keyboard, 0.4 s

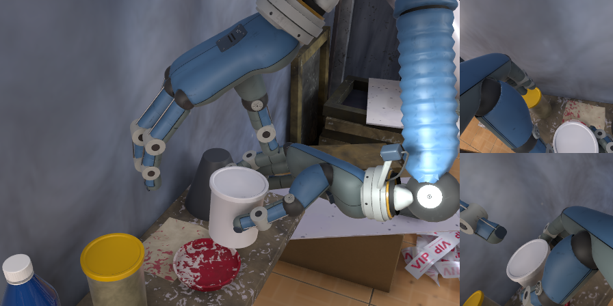R 17 525 671, -91 34 -23, -24 -1 97, 82, tips 27 21 198, 37 128 200, 6 129 200, -22 125 194. L -25 391 620, -1 100 5, 97 0 25, 154, tips 26 17 196, 37 -167 198, 7 -168 200, -22 -169 194. Camera 662, 0 54 84, 100 -1 0

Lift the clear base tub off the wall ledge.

R> a23 r4 s28 x15 thumb 0 -1 1 index 0 2 1 middle 0 2 0 L> d5 f4 w11
